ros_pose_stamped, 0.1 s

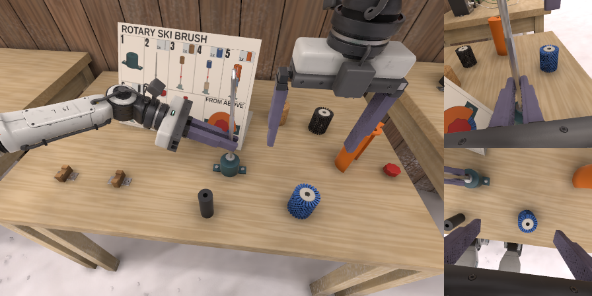R 423 -121 210, 0 0 -100, 0 -100 0, 128. L 496 22 109, -1 -93 -37, -100 1 0, 11. Camera 148 8 485, 66 7 -75, 11 -99 0
right_pose: {position: {x: 0.4235, y: -0.1209, z: 0.2097}, orientation: {x: 1.000, y: 0.000, z: 0.000, w: 0.000}}
right_gripper: {position: 0.1280}
left_pose: {position: {x: 0.4960, y: 0.0221, z: 0.1094}, orientation: {x: 0.585, y: -0.587, z: 0.394, w: 0.397}}
left_gripper: {position: 0.0106}

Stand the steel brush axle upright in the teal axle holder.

right_pose: {position: {x: 0.4237, y: -0.1211, z: 0.2095}, orientation: {x: 1.000, y: 0.000, z: 0.000, w: 0.000}}
left_pose: {position: {x: 0.4957, y: 0.0220, z: 0.1076}, orientation: {x: 0.585, y: -0.588, z: 0.393, w: 0.397}}
left_gripper: {position: 0.0446}
